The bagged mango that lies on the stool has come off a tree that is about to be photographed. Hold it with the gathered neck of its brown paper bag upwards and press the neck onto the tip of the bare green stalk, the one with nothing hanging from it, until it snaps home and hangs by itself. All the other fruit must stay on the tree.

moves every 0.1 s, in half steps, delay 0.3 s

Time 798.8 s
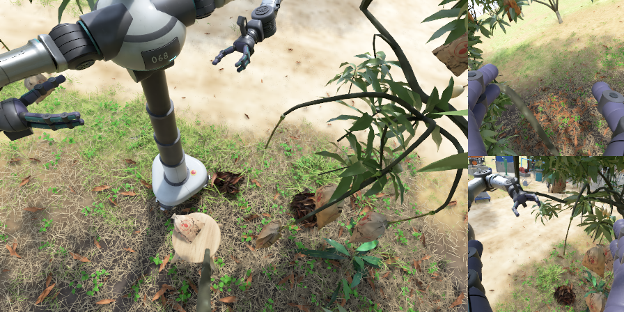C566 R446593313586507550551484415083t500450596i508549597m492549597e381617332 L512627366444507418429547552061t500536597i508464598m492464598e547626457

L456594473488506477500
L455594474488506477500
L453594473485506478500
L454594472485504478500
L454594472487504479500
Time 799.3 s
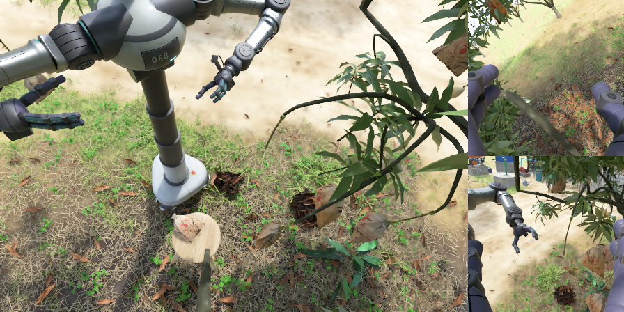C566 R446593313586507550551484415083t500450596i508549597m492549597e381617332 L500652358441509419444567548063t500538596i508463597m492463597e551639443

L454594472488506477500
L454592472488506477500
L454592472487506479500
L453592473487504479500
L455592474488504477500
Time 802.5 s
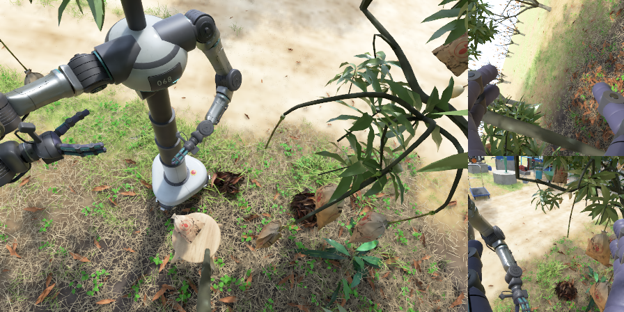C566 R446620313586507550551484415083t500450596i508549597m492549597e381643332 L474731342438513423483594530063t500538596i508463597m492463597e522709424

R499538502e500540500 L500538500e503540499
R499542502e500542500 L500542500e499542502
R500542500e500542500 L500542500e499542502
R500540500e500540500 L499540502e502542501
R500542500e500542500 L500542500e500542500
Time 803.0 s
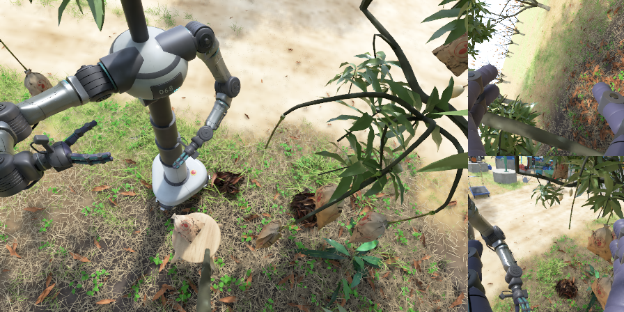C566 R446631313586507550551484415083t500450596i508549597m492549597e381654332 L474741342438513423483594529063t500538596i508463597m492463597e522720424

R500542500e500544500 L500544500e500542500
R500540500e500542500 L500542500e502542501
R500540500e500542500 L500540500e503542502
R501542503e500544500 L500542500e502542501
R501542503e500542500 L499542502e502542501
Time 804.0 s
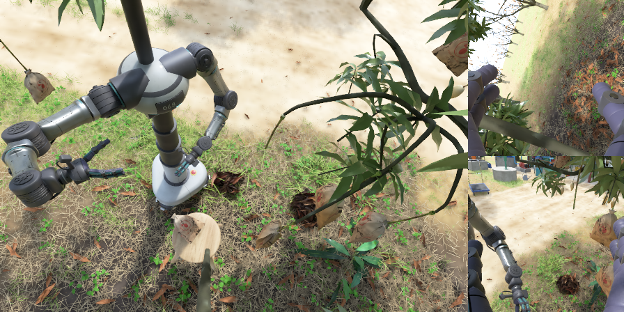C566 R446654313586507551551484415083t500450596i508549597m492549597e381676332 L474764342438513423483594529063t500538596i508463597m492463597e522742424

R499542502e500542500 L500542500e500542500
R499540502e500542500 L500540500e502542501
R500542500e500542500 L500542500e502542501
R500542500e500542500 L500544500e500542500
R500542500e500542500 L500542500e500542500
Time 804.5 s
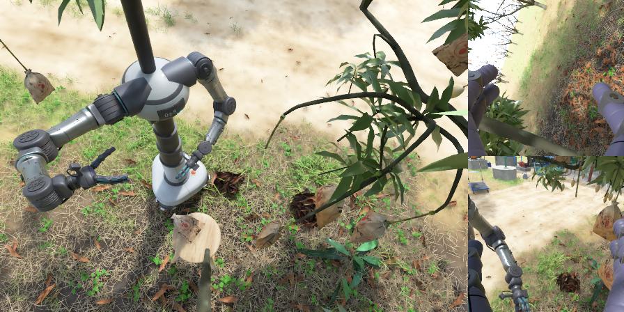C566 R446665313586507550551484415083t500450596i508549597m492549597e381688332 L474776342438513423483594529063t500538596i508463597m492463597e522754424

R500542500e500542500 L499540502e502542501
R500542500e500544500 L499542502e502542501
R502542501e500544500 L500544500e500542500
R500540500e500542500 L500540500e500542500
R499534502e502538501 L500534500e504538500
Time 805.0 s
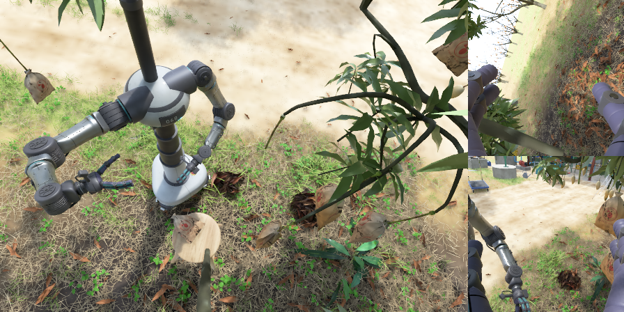C566 R446676313586507550551484415083t500450596i508549597m492549597e381699332 L474787342438513423483594529063t500538596i508463597m492463597e522765424

R499526502e503532499 L502528501e511534497
R500520500e503524499 L502520501e508524498
R500514500e500516500 L500512500e503514499
Le497506501
hold
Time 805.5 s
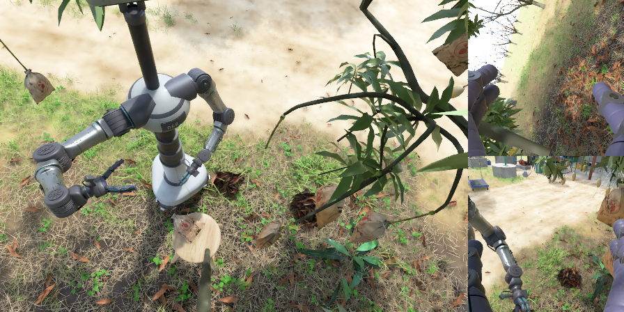C566 R446686313586507550551484415083t500450596i508549597m492549597e381709332 L474797342438513423483594530063t500538596i508463597m492463597e523776424

hold
hold
R502502501 L500502500
R500506500e500506500 L500506500e500506500
R500512500e500512500 L500512500e502512501
R500518500e500520500 L500518500e502520501
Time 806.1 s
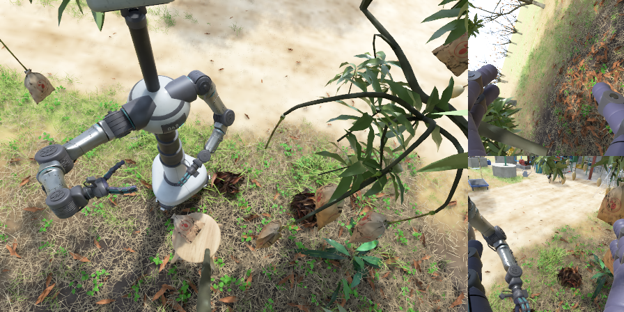C566 R446688313586507550551484415083t500450596i508549597m492549597e381711332 L474798342438513423483594529063t500538596i508463597m492463597e523777424

R500526500e500526500 L500526500e502526501
R500532500e500534500 L500532500e502532501
R499538502e500540500 L500538500e500538500
R500544500e497544501 L500544500e497544501
R500550500e497546501 L500550500e494548503
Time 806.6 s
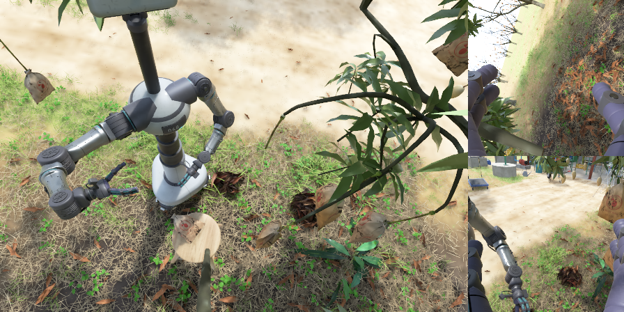C566 R446692313586507550551484415083t500450596i508549597m492549597e381715332 L474803342438513423483594529063t500538596i508463597m492463597e523781424

R502552501e497548501 L502554501e492548502
R499546502e497546501 L502548501e496544502
R499540502e500542500 L499540502e500542500
R500542500e500542500 L499542502e500542500
R500540500e500540500 L500540500e503540499
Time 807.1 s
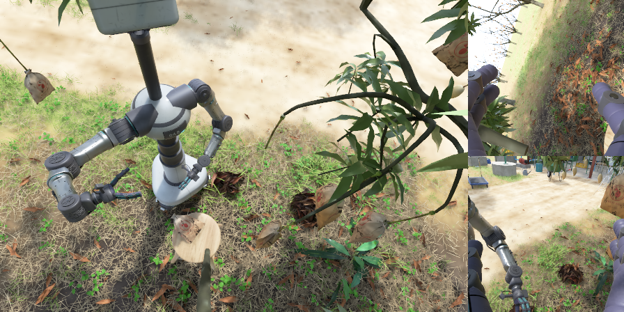C566 R446704313586507550551484415083t500450596i508549597m492549597e381727332 L474815342438513423483594529063t500538596i508463597m492463597e522793424

R500540500e500542500 L500540500e500542500
R500542500e500542500 L500542500e499542502
R500542500e500542500 L500542500e500542500
R500542500e500542500 L500542500e500542500
R502542501e500542500 L500540500e500542500
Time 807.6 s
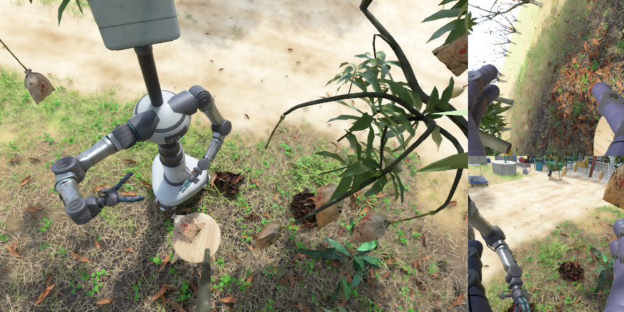C566 R446715313586507550551484415083t500450596i508549597m492549597e381738332 L474826342438513423483594529063t500538596i508463597m492463597e522804424

R501540503e500542500 L500540500e502540501
R499542502e500542500 L500542500e500542500
R500542500e500542500 L500542500e500542500
R500540500e500542500 L499540502e500542500
R500540500e500540500 L500540500e502540501
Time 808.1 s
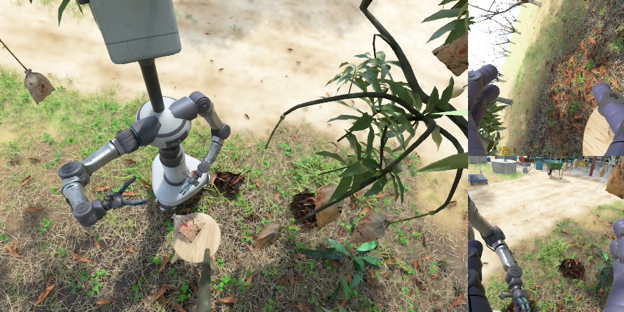C566 R446727313586507550551484415083t500450596i508549597m492549597e381749332 L474837342438513423483594529063t500538596i508463597m492463597e522815424

R500540500e500540500 L500540500e502542501
R500542500e500544500 L500544500e500544500
R500546500e500546500 L500546500e497544501
R500544500e500544500 L500544500e499542502
R499540502e500540500 L500540500e502542501
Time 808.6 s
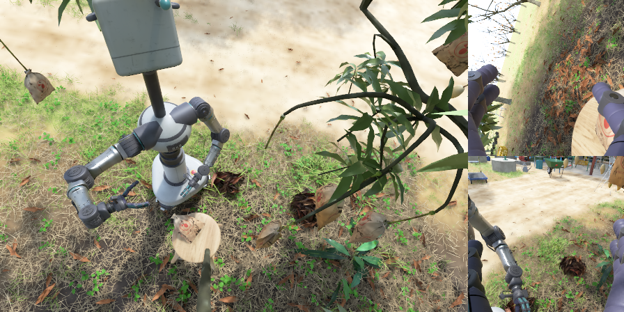C566 R446738313586507550551484415083t500450596i508549597m492549597e381760332 L474848342438513423483594529063t500538596i508463597m492463597e522827424

R499540502e500542500 L500542500e502542501
R500540500e500542500 L500540500e502542501
R500542500e500542500 L500540500e502542501
R500542500e500544500 L500542500e502542501
R500542500e500544500 L499544502e500542500
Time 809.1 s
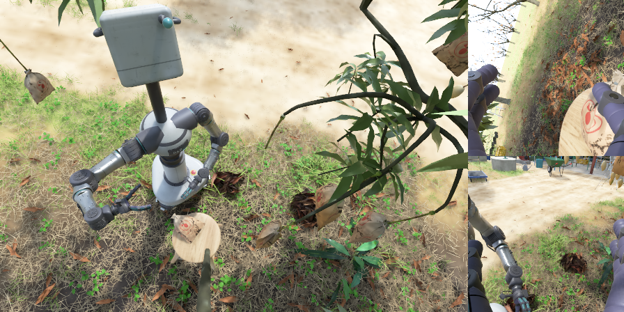C566 R446749313586507551551484415083t500450596i508549597m492549597e381772332 L474860342438513423483594529063t500538596i508463597m492463597e522838424

R500542500e500542500 L499542502e500542500
R500544500e500542500 L500542500e499542502
R500542500e500542500 L500540500e500542500
R500540500e500542500 L500540500e502542501
R501540503e500542500 L500542500e502542501
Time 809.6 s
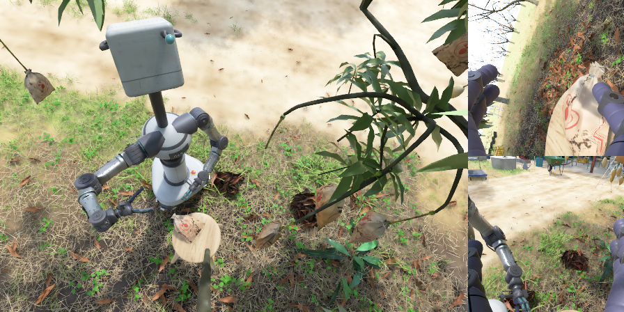C566 R446761313586507550551484415083t500450596i508549597m492549597e381783332 L474871342438513423483594529063t500538596i508463597m492463597e522849424

R501542503e500542500 L500542500e500542500
R500542500e500542500 L500542500e500542500
R500540500e500542500 L500542500e502542501
R500538500e503540499 L500538500e504540500
R500532500e503536499 L500532500e510536499
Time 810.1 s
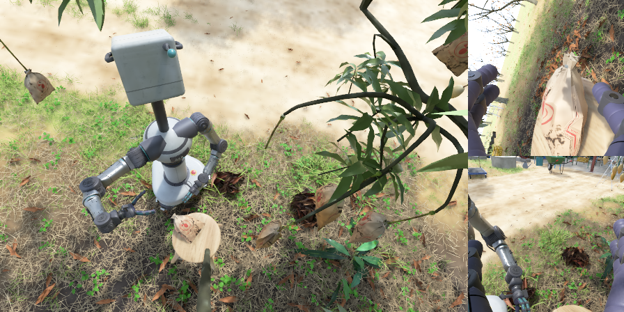C566 R446772314586507551551484415083t500450596i508549597m492549597e381795332 L474883342438513423483594529063t500538596i508463597m492463597e522861424

R500524500e503528499 L502524501e508528498
R500516500e500520500 L502516501e504520500
R500510500 L500510500e499512502
hold
hold
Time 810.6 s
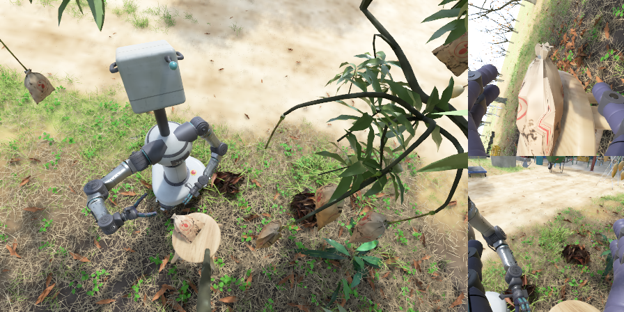C566 R446781313586507551551484415083t500450596i508549597m492549597e381805332 L474892342438513423483594530063t500538596i508463597m492463597e523871424

L501504487
L503510470500498500500
L505514455
L505518446
L501516441
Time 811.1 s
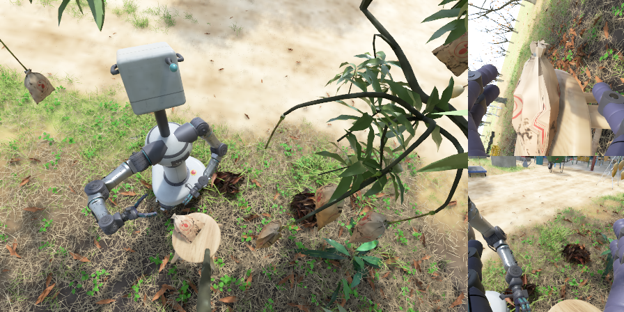C566 R446782313586507551551484415083t500450596i508549597m492549597e381806332 L474893341438513423483594529063t500538596i508463597m492463597e523872423

L492514440
L481510444
L476506449
L475502458
L477500468
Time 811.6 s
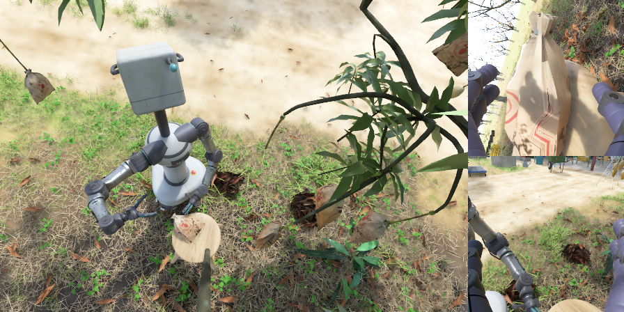C566 R446782313586507550551484415083t500450596i508549597m492549597e381806332 L474897327439513422483594529063t500538596i508463597m492463597e514873411

L483500477
L488502484
hold
hold
hold
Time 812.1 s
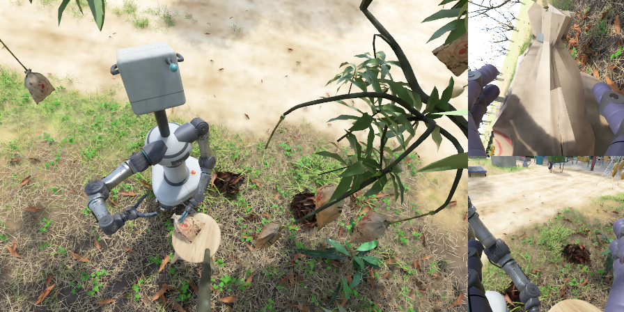C566 R446782313586507550551484415083t500450596i508549597m492549597e381806332 L468898317439513422483594529063t500538596i508463597m492463597e505871400

Lt500496500i500503500m500503500
Lt500494500i500505500m500505500
hold
Li500505500m500505500
Li500505500m500505500
Li500505500m500505500
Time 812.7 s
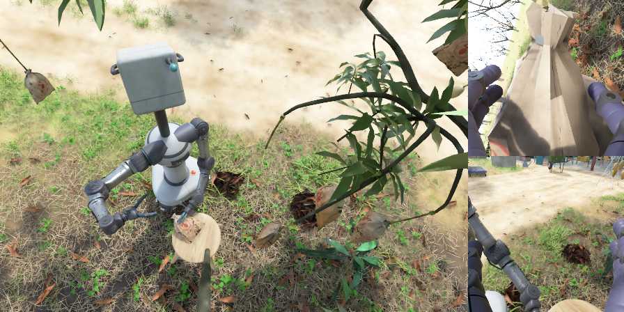C566 R446782313586507550551484415083t500450596i508549597m492549597e381806332 L468898316439513422483594529056t500534596i508466597m492466597e504870399

Lt500498500i500505500m500501500
Lt500497500i500505500
Lt500496500i500505500
Lt500500499i500501500
Lt500490499i500507499m500508500
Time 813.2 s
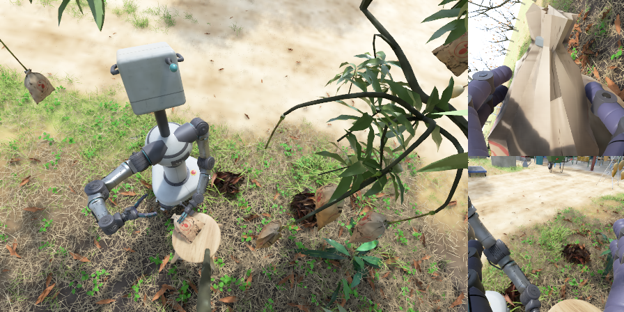C566 R446782313586507550551484415083t500450596i508549597m492549597e381806332 L468898316439513422483594529050t500532596i508473597m492469597e504870399

Lt500480497i500515497m500516498
Lt500473493i500521495m500522496
hold
Lt500473492i500522494m500523495
Lm500522495
Li500521494
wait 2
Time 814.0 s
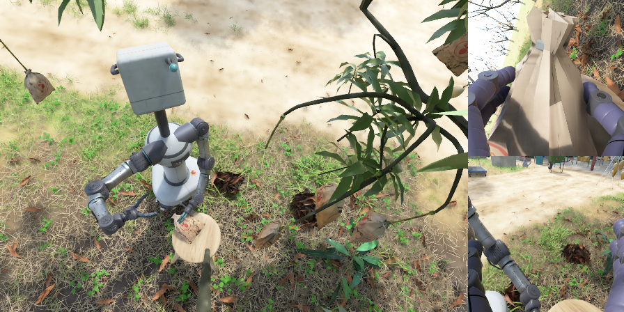C566 R446782313586507550551484415083t500450596i508549597m492549597e381806332 L468899316439513422483594529043t500529596i508476597m492472597e504870399

L501474498510500510500t500472491i500522493m500523494
L504448498519500522500t500471491i500523493m500524494
L505440498524500530500
L506442497524500530500
L510448494523500529500t500471490
L513456493523502529500
L514462492523502529500
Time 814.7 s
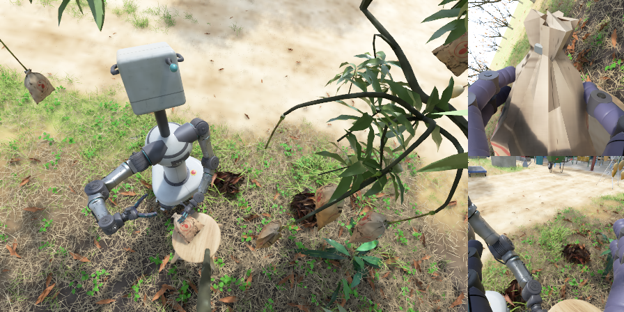C566 R446782313586507550551484415083t500450596i508549597m492549597e381806332 L468890316437513424470587540043t500528596i508477596m492473597e511867399

L516466488523500529500
L517466487523500529500
L520470486523502529500
L521472484523502529500
L521474484521500528500
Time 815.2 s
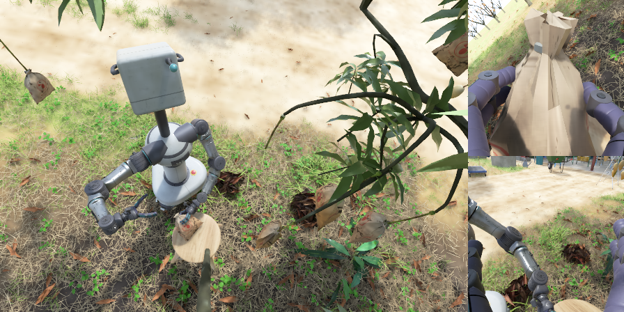C566 R446783313586507550551484415083t500450596i508549597m492549597e381806332 L472879313433512427450565557042t500528596i508476596m492472597e520860395

L523478483521500528500
L524482482523500529500
L528492479523500529500
L529500477523502529500
L531506474522502526500
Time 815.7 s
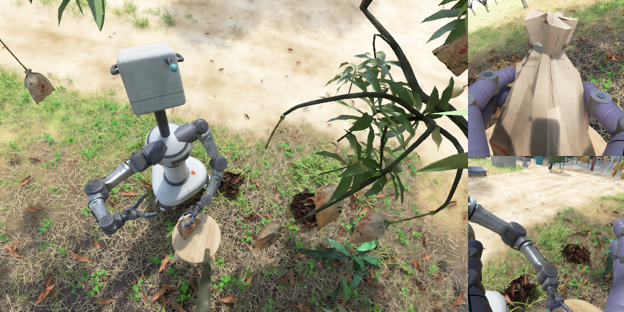C566 R446783313586507550551484415083t500450596i508549597m492549597e381806332 L477872309430508429436537568042t500528596i508476597m492472597e521854391

L533510475520500525500t500474492i500521494m500522495
L525510484515498518500t500488498i500510498m500510499
L512508495509498505500t500501500i500500501m500500501
L506510501507496495500i500499500m500499500
L505518503509494492500
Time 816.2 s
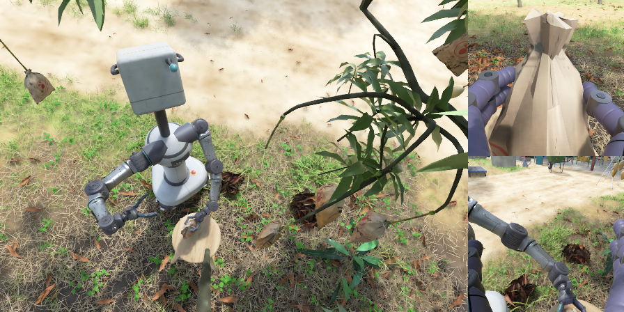C566 R446783313586507550551484415083t500450596i508549597m492549597e381806332 L485872303427504432432505573042t500528596i508476597m492472597e513850384

L507524504511492488500t500499500i500500499m500500499
L509528505515490486500t500499500i500499500m500500499
L509532505515490486500t500502500i500496500m500497500
L507534504516490484500t500504500i500491500m500494500
L503534502516490484500t500506500i500489499m500492500
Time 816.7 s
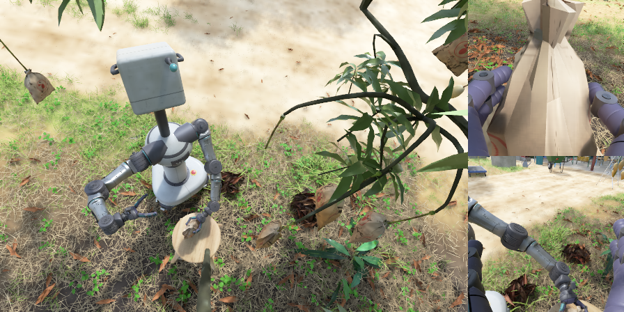C566 R446782313586507550551484415083t500450596i508549597m492549597e381806332 L487876303430511429429499570052t500533596i508472597m492468597e515850384

L502532501515490486500t500505500i500491499m500494500
L499526502509494492500t500502501i500495500m500497500
L497520501t500499501i500500501m500501501
L497514501i500503501m500503501
Lm500503500
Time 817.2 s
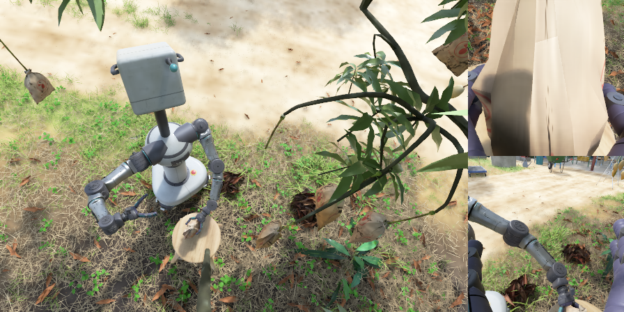C566 R446783313586507551551484415083t500450596i508549597m492549597e381806332 L488884303439530426423499564072t500542595i508459596m492458596e518849385

Li500502500
Lt500501500i500500499m500499500
Lt500497500i500503500m500502500
Lt500496500i500505500m500505500
Lt500496500i500506500m500505500
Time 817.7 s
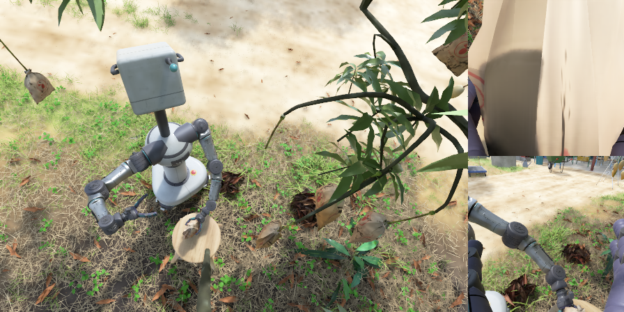C566 R446782313586507550551484415083t500450596i508549597m492549597e381806332 L488887303440532426422499563070t500541596i508460597m492460597e516850385

Lt500497500i500505500m500505500
Lt500502500i500505500m500499500
Lt500495501i500506501m500506501
Lt500483500i500514500m500515500
L500498500t500471496i500521498m500523498
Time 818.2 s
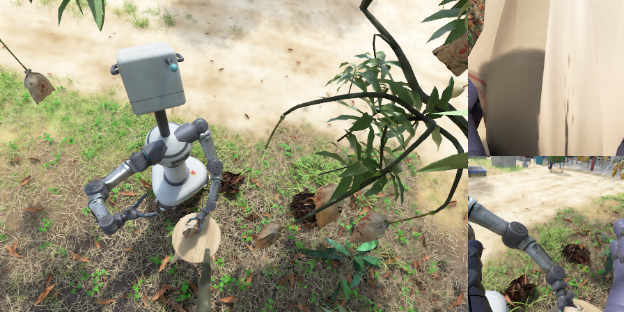C566 R446783313586507550551484415083t500450596i508549597m492549597e381806332 L488887303440532426422499563062t500537596i508465597m492463597e516850385

L500482500501496498500t500472495i500523497m500523498
L501458498499492497500t500471493i500525495m500525496
L503434502499482497500
L505418507499472497500
L513412514499468497500i500524496
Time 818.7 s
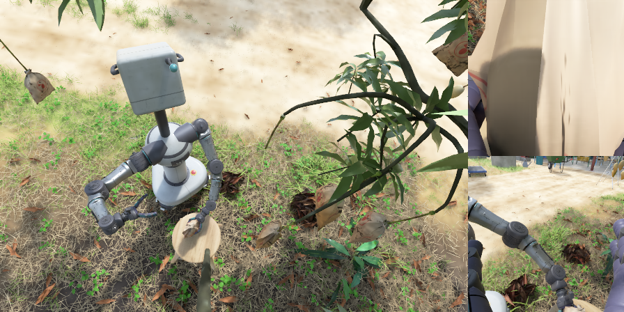C566 R446783313586507550551484415083t500450596i508549597m492549597e381806332 L488886303441533426422500562055t500534597i508467597m492466597e518849385

L520414518499466497500
L527418522500464496500
Re501500498 L531420527502464497500e524408511
L527430525502470497500e515420513
L521444519499476497500e506438510
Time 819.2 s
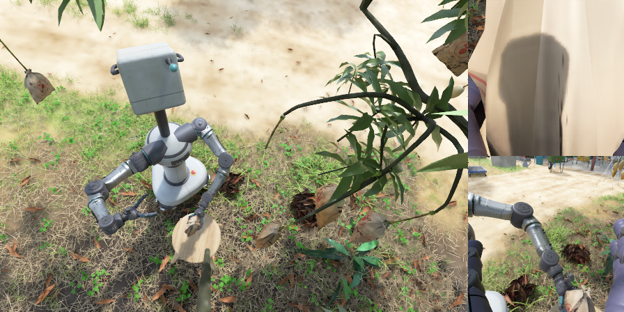C566 R446783313586507551551484415083t500450596i508549597m492549597e381806332 L491865305462533414409502541055t500533596i508468597m492467597e532832388

L515464511499484497500e502466505
Le501488503
hold
hold
hold
